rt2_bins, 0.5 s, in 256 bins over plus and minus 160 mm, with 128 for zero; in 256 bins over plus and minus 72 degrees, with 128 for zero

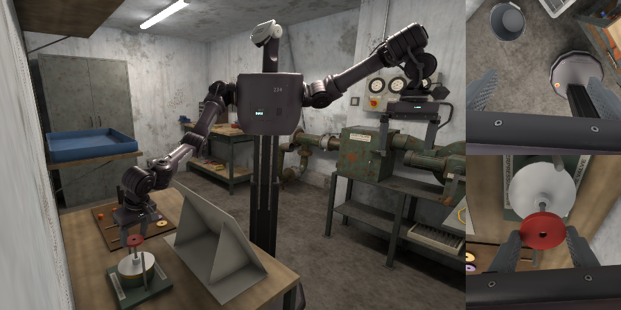R 609 -411 975, -15 -25 -96, 87 -50 0, 54. L 500 376 1266, 0 0 -100, 0 -100 0, 110. Base. Camera 1223 -33 1410, -96 -11 -25, -12 99 0

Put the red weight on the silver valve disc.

0 129 128 93 128 128 128 153 128 128 128 128 128 128 0 128 128 128
